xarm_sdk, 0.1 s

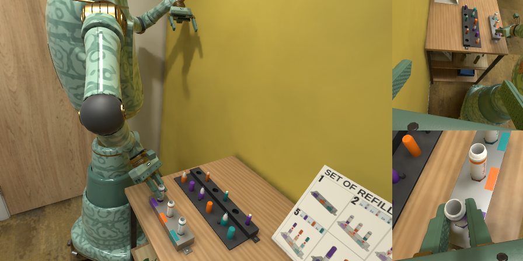R 203 -400 71, 53 -46 -71, -65 -76 1, 21. L 361 244 564, 16 -75 -64, -98 -18 -3, 110. Base. Camera 121 -985 636, 26 85 -46, 97 -23 12
right.set_servo_cartesian([202.8, -400.4, 71.0, 179.0, -44.9, -39.6])
right.set_gripper_position(161)
left.set_servo_cartesian([360.8, 243.6, 564.1, -177.2, -49.9, -81.5])
left.set_gripper_position(850)
base.move(0.0, 0.0, 0.0)

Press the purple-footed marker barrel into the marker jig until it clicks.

right.set_servo_cartesian([203.0, -400.4, 59.9, 179.5, -43.9, -40.2])
right.set_gripper_position(0)
left.set_servo_cartesian([361.2, 243.2, 564.0, -177.2, -49.9, -81.5])
